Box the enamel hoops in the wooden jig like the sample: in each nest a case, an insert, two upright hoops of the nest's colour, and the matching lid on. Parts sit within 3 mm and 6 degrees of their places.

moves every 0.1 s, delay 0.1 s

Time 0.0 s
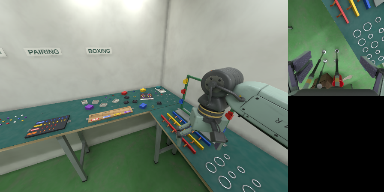C527 R549582309500600500598500480120e586551232 E512527

hold
B502500502
B508499506
B517498512
B527497518
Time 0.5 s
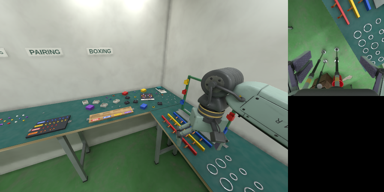C527 R549582310500600501598500480120e586551232 E512527

B535496524
B542496530
B548495534
B554495538
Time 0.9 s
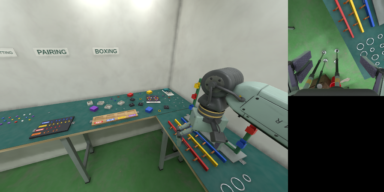C527 R549582309500600500598500480120e585551229 E512527

B561495543
B565495546
B567494548
B570494550
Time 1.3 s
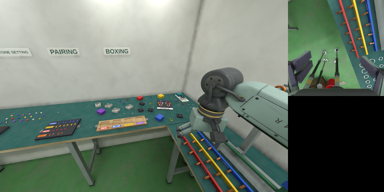C527 R549582310500600500598500480120e585551227 E512527

B570494550
B572494551
B570494549
B569495549
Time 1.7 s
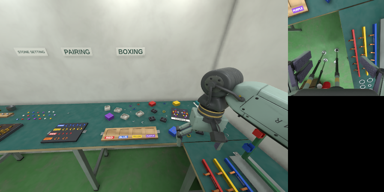C527 R549582309500600500598500480120e585551227 E512527

B566495547
B561495543
B557495540
B550495535
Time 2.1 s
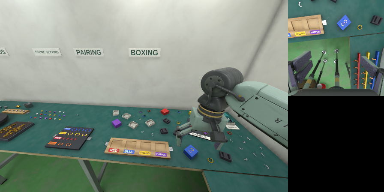C527 R549582310500600500598500480120e585551228 E512527

B542495530
B535496525
B527497520
B519498513
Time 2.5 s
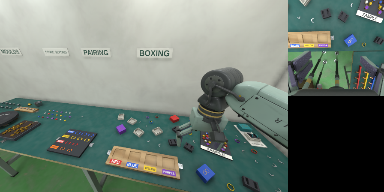C527 R549582309500600500598500480120e585551230 E512527

B510499507
hold
hold
hold
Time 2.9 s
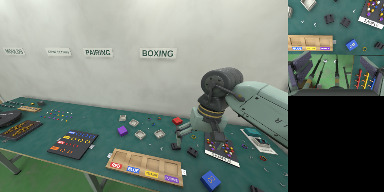C527 R549582309500600500598500480120e586551233 E512527

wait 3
E499502
E488518
E471544
E456565
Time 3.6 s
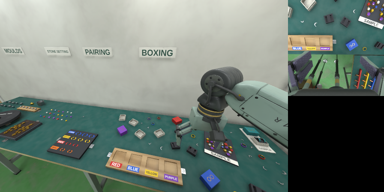C528 R548582310500600500598500481120e586550233 E511528

E455568
E467549
hold
hold
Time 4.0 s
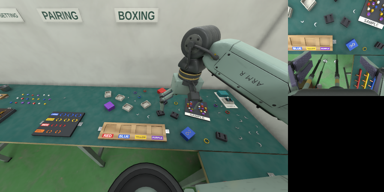C543 R533576319500600500600500498120e584545250 E501543

hold
hold
hold
hold
R493506510500502500500
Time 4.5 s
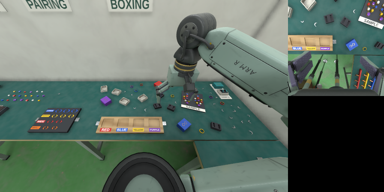C545 R531575320500600500600500501120e583544252 E500545

R485512522500505500500
R478518535500510500500
R473520542500515500460
R471521545500519500460e486496549
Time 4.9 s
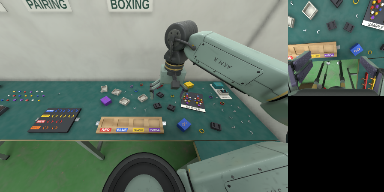C545 R524581331500600500600500490120e581542261 E500545

R470522546501521500460e484502552
R471524546501522500460e485513554
R471525545501524500460e482514552
R470528545501525500461e479510546
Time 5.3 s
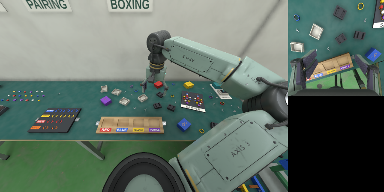C545 R511591350500600499592499460095e574542283 E500545

R472530543501526500500
R476532537501524500500
R482533528502520500500
R489529517502513500500
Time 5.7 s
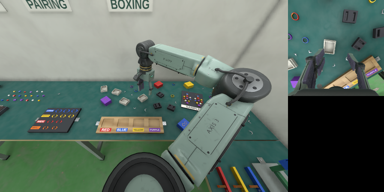C545 R500604366500600499573499431061e564546301 E500545

R495523508501507501500
R499513502
hold
hold
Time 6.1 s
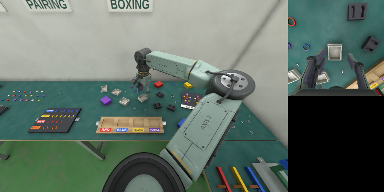C545 R498612369500600499566500425061e562549306 E500545

hold
R498504500
R495508500
R495511500500500499500
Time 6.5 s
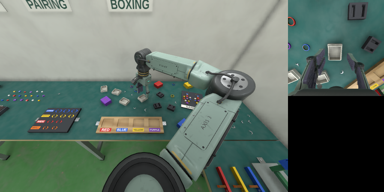C545 R498613369500600500566500425061e562550306 E500545

R497512501
R499512500
R500511500
R500510500
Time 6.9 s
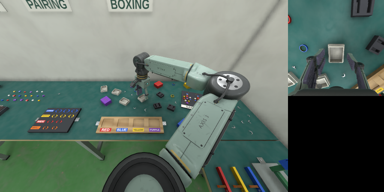C545 R497618369500600500566500425061e562551307 E500545

R500509500500500500484
R500506500
hold
hold
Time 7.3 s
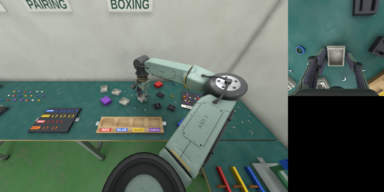C545 R497621370501600500566499425053e562553308 E500545

hold
hold
R500497500
R500486500
R499475498500501500500
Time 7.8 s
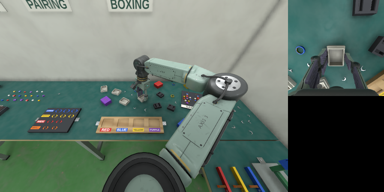C545 R497620370500600500566499425047e562553308 E500545

R498470489500506500500
R498471476500511500500e509496488
R496477458500517500500
R494486444500522500500e519498475
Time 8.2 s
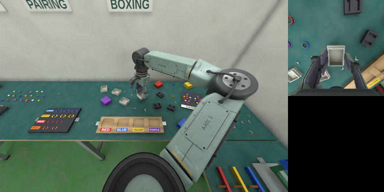C545 R496609365500600500560500420047e563549304 E500545

R493492436500525500500e519499474
R493496435499525500500e518496472
R494500437499525500500e515502477
R494504442499524500500e513505481
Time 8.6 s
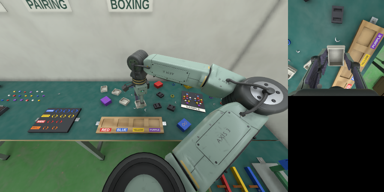C545 R493604339500600501529501404047e571547293 E500545

R495508458499518501500e509503486
R497510474498512501500e505500491
R499508489498506500500e503501497
hold
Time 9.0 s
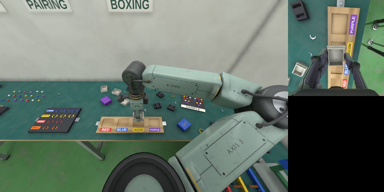C545 R492607321500600501503501400047e575548286 E500545

hold
hold
R499512500
R499522501500501500500
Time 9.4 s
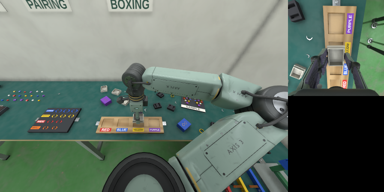C545 R492608320500600500501500400047e575548286 E500545

R499522501
R500516500
R500510500
R500507500
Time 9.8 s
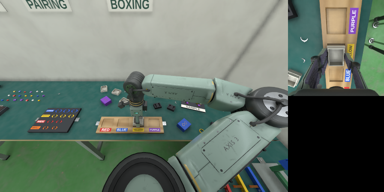C545 R491617320500600500500500400047e575551288 E500545

R500504500
R500504500
hold
hold
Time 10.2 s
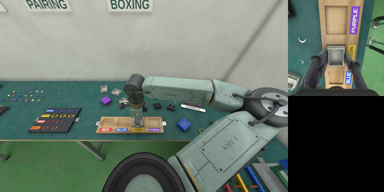C545 R491619321500600500500500400047e575552289 E500545

hold
R500500500500500500509
hold
hold
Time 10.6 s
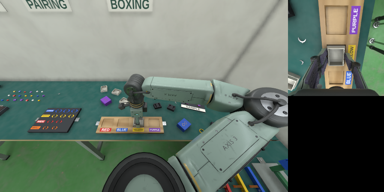C545 R491619321500600500500500400051e575552289 E500545

hold
R500498500
R500488500
R498477503500498500500
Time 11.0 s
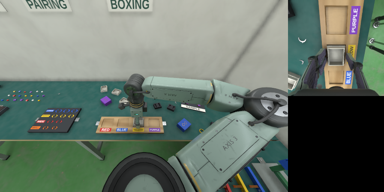C545 R491618320500600500500500400056e575552289 E500545

R490474516500487500500
R480478532500475500515
R472485544500468500500
R469492548500466500500
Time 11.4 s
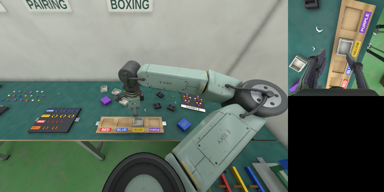C545 R486608329500600500524500403058e571550294 E500545

R467496551500465500500
R467499552500465500500
R469503549501466500500
R472507543501468501500
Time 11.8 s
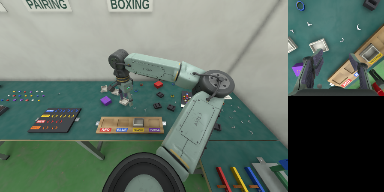C545 R472606351500600499568499427071e556554313 E500545

R481511529501477501500
R491513516501486500500
R497509506
hold
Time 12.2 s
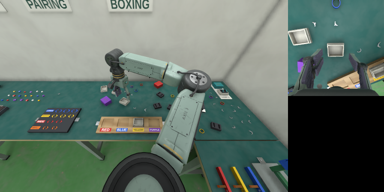C545 R465611361500600499587499450071e546559322 E500545

R500500500501500500500
hold
R501502500
R501511500
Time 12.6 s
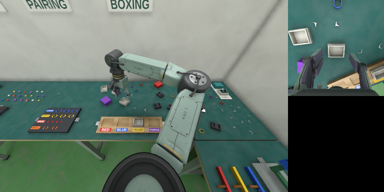C545 R465611361500600500587500450071e546559323 E500545

R500519500
R500518500
R500513499
R500511500
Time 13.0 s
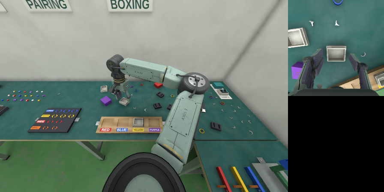C545 R465618361500600500587500450071e547562323 E500545

R500510500500500501484
R500506500
R500502500
hold
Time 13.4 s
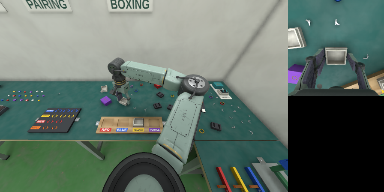C545 R465621361500600500587500450059e547564323 E500545

R500498500
R500489500
R500478499500499500500
R500471494500497500500
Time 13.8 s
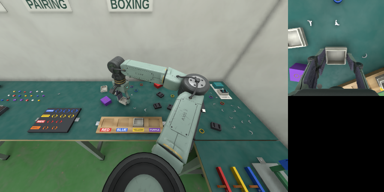C545 R465618361500600500587500450057e547563323 E500545

R502470486500494499500
R503477469500488500500
R505484453500483500500
R506491445500481500500
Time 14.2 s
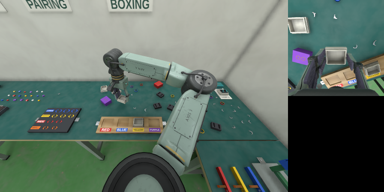C545 R466607352500600500593501462057e549558320 E500545

R506495442499480500500
R505500445499481500500
R505503450499482499500
R504507463499486499500
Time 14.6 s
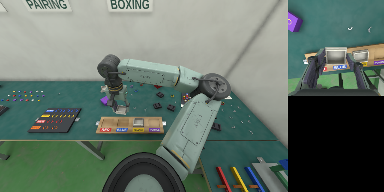C545 R469605328500600501599501489057e556558315 E500545

R502510479499491500500
R500508491
hold
hold
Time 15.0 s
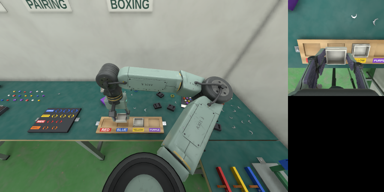C545 R469608320500600501600500500057e559560313 E500545

R500500500
R500502500
R500511499
R500520499
R500521499
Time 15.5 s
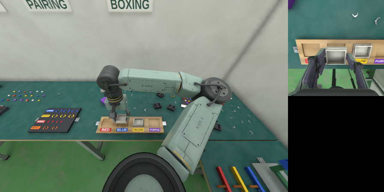C545 R469611320500600500600500500057e559561314 E500545

R500516499
R500510500
R500507500
R500505500
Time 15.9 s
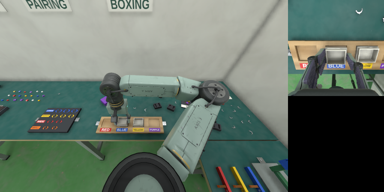C545 R469617320500600500600500500057e559564314 E500545

R500504500
hold
hold
hold
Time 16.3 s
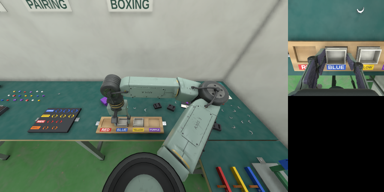C545 R469619320500600500600500500057e559565314 E500545

R500500500500499500509
hold
hold
hold
